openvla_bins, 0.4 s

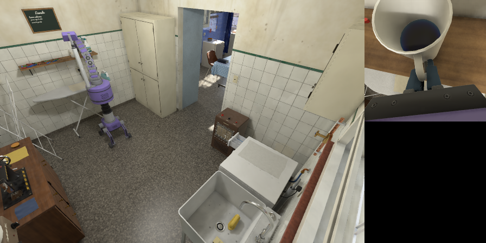R -1758 -1116 2745, -53 47 70, 43 -56 70, 13. Base. Camera 2241, 1 -78 -63

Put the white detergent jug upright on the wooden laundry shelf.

128 126 128 128 128 128 0 128 128 128
